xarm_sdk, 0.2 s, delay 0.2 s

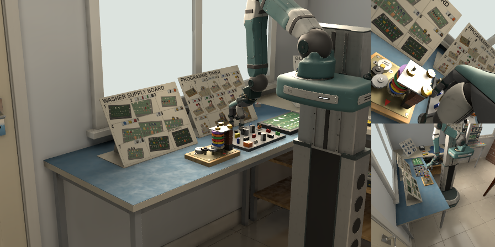R -15 -399 917, 0 0 -100, -22 -98 0, 22, tips 15 21 124, 14 73 126, 6 43 74. Base. Camera 1664 1004 1625, -67 -68 -31, -71 70 -1
arm.set_servo_cartesian([-15.4, -399.2, 917.4, 179.8, 0.0, -12.8])
arm.set_gripper_position(198)
arm.move_thumb(14.6, 20.7, 124.2)
arm.move_index(14.5, 72.9, 125.7)
arm.move_middle(6.4, 43.0, 73.7)
base.move(0.0, 0.0, 0.0)

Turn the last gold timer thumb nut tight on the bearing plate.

arm.set_servo_cartesian([0.6, -389.5, 917.2, 179.8, 0.0, -10.7])
arm.set_gripper_position(180)
arm.move_thumb(14.7, 20.8, 124.2)
arm.move_index(15.4, 67.9, 124.7)
arm.move_middle(6.4, 43.1, 73.8)
base.move(-0.1, 0.0, 0.0)
